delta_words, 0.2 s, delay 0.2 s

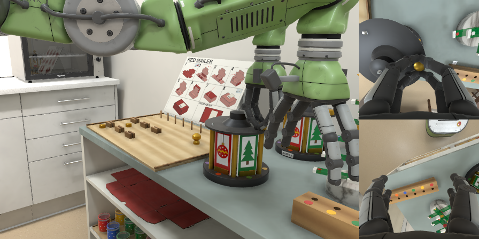R 202 177 466, 0 100 0, -34 0 94, 126, tips 18 -74 147, 18 74 147, -18 74 147, -18 -74 147. L 203 200 741, 0 100 0, 74 0 -67, 0, tips 19 4 146, 18 -5 146, -18 -4 146, -18 5 146. Base. Camera 353, 0 25 97, 100 -1 0

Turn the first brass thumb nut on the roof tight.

R right 0 tipaway 0 L right 0 ccw 29 open 10t500510501i500491501m500490501r500509500 B500500500
